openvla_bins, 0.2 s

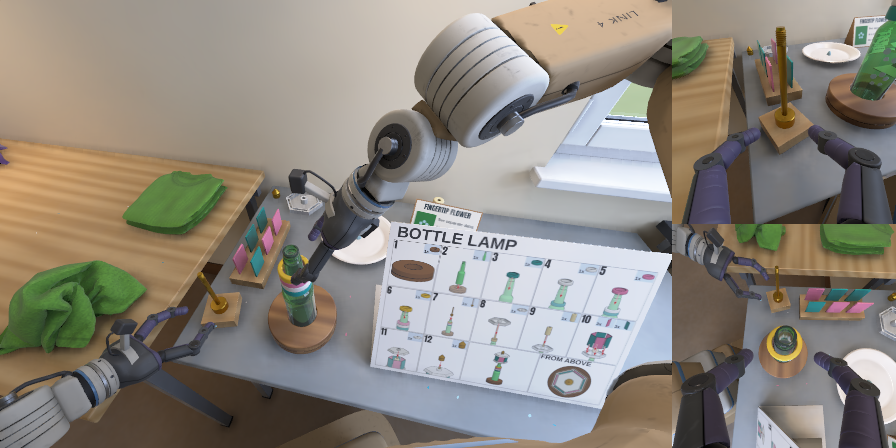R -46 48 420, -52 52 68, 21 -69 69, 71, tips 0 -44 146, 0 43 147. L -284 192 526, 39 -23 89, 89 32 -31, 55, tips 0 36 146, 0 -36 147. Base. Head -20 45. Camera 578, 0 -71 -71

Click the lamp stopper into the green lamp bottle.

128 128 128 128 128 128 143 128 128 128 128 128 128 128 128 128 128 128 128 112 128 128 128 128 128 128 128 128 128 128 128
